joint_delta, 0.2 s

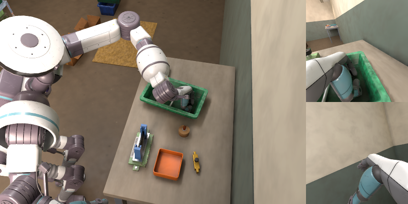R joints 22 53 83 144 56 -95 76, 404 -606 328, 85 5 -53, 27 -90 35, 119, tips 21 -14 152, 30 130 154, 6 130 155. L joints 130 24 -99 104 51 -98 149, 816 -3 4, 37 -20 -91, -48 -88 0, 4, tips 24 -41 133, 27 -76 135, 9 -55 93. Torso joints 287. Base. Camera 488 -842 1122, 10 62 -78, 99 -15 0

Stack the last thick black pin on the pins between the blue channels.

L499508502517500492506500t500500500i500500500m500500500 B500500500
